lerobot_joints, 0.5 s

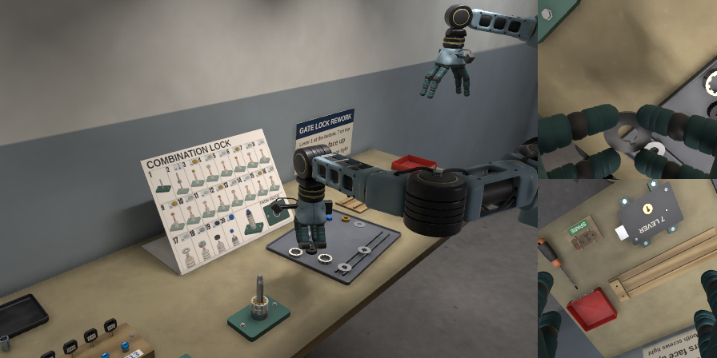R joints 145 33 -124 82 133 -99 -26, 471 -198 379, 0 0 -100, 44 90 0, 112, tips 19 -66 131, 19 66 131, -19 66 131, -19 -66 131. L joints 98 82 -102 97 -89 85 -24, 438 454 100, 0 -1 -100, 78 -62 1, 10, tips 19 13 109, 19 -13 109, -19 -13 109, -19 13 109. Torso joints 657. Base. Camera -143 1153 660, 66 -64 -39, -69 -72 2
{"right_j1.pos": 145.5, "right_j2.pos": 32.9, "right_j3.pos": -124.5, "right_j4.pos": 81.7, "right_j5.pos": 133.2, "right_j6.pos": -98.5, "right_j7.pos": -25.7, "right_grip.pos": 100, "right_thumb_x.pos": 18.6, "right_thumb_y.pos": -65.9, "right_thumb_z.pos": 131.2, "right_index_x.pos": 18.6, "right_index_y.pos": 65.7, "right_index_z.pos": 131.2, "right_middle_x.pos": -18.6, "right_middle_y.pos": 65.7, "right_middle_z.pos": 131.2, "right_ring_x.pos": -18.6, "right_ring_y.pos": -65.7, "right_ring_z.pos": 131.2, "left_j1.pos": 97.8, "left_j2.pos": 82.2, "left_j3.pos": -102.5, "left_j4.pos": 97.0, "left_j5.pos": -89.1, "left_j6.pos": 84.7, "left_j7.pos": -23.8, "left_grip.pos": 9, "left_thumb_x.pos": 18.6, "left_thumb_y.pos": 13.5, "left_thumb_z.pos": 109.0, "left_index_x.pos": 18.6, "left_index_y.pos": -13.2, "left_index_z.pos": 109.1, "left_middle_x.pos": -18.6, "left_middle_y.pos": -12.5, "left_middle_z.pos": 109.1, "left_ring_x.pos": -18.6, "left_ring_y.pos": 13.0, "left_ring_z.pos": 108.6, "t1.pos": 656.9, "forward.pos": 0.0, "left.pos": 0.0, "turn_left.pos": 0.0}

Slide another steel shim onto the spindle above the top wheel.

{"right_j1.pos": 145.5, "right_j2.pos": 32.8, "right_j3.pos": -124.5, "right_j4.pos": 81.6, "right_j5.pos": 133.2, "right_j6.pos": -98.5, "right_j7.pos": -25.8, "right_grip.pos": 100, "right_thumb_x.pos": 18.6, "right_thumb_y.pos": -65.8, "right_thumb_z.pos": 131.2, "right_index_x.pos": 18.6, "right_index_y.pos": 65.7, "right_index_z.pos": 131.2, "right_middle_x.pos": -18.6, "right_middle_y.pos": 65.7, "right_middle_z.pos": 131.2, "right_ring_x.pos": -18.6, "right_ring_y.pos": -65.7, "right_ring_z.pos": 131.2, "left_j1.pos": 97.0, "left_j2.pos": 85.3, "left_j3.pos": -98.1, "left_j4.pos": 71.7, "left_j5.pos": -89.2, "left_j6.pos": 89.1, "left_j7.pos": -115.3, "left_grip.pos": 0, "left_thumb_x.pos": 18.6, "left_thumb_y.pos": 9.0, "left_thumb_z.pos": 106.4, "left_index_x.pos": 18.6, "left_index_y.pos": -7.0, "left_index_z.pos": 105.4, "left_middle_x.pos": -18.6, "left_middle_y.pos": -6.3, "left_middle_z.pos": 105.5, "left_ring_x.pos": -18.6, "left_ring_y.pos": 8.1, "left_ring_z.pos": 104.9, "t1.pos": 656.9, "forward.pos": 0.0, "left.pos": 0.0, "turn_left.pos": 0.0}
